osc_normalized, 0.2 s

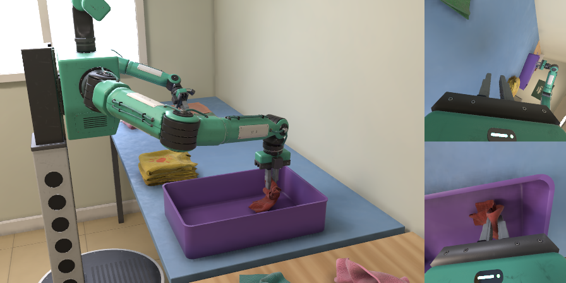R 580 -496 80, -2 0 -100, 100 0 -2, 12. L 537 360 106, 12 -79 -60, 9 -59 80, 20. Base. Camera -58 -1732 740, 31 89 -34, 94 -33 -2

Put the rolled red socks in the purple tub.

[0.015, 0.000, -0.025, 0.003, -0.077, -0.006, 0.88, 0.000, 0.000, 0.000, 0.000, 0.000, 0.000, 0.64, 0.000, 0.000, 0.000]
